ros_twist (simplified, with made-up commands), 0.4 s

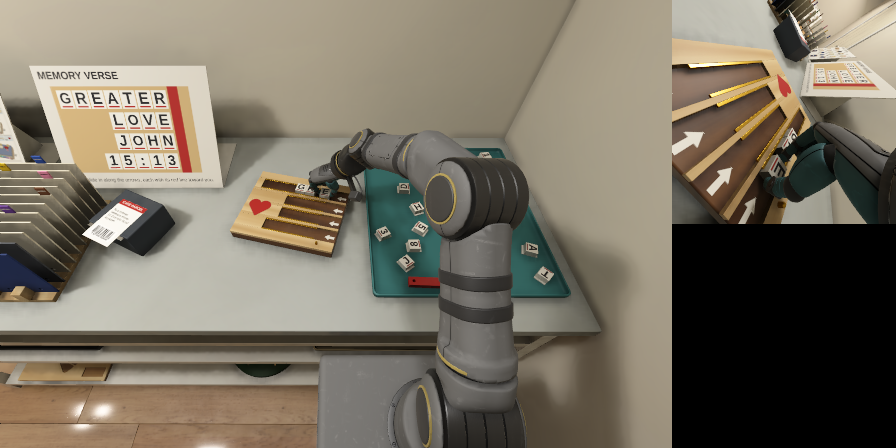R 572 188 38, 23 -6 -97, 24 97 0, 13, tips 13 20 104, 13 53 106, 5 38 52. Base. Head 0 53. Camera 14 159 633, 61 0 -79, 0 -100 0

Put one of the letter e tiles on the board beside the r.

twist: {linear: {x: 0.000, y: -0.002, z: 0.002}, angular: {x: 0.00, y: 0.00, z: 0.00}}
gripper: {position: 0.013}
thumb: {thumb_x: -0.003, thumb_y: -0.038, thumb_z: 0.008}
index: {index_x: -0.005, index_y: 0.036, index_z: 0.010}
middle: {middle_x: 0.000, middle_y: 0.000, middle_z: 0.000}
cmd_vel: {linear: {x: 0.000, y: 0.000}, angular: {z: 0.000}}
head: {pan: 0.00, tilt: 0.00}
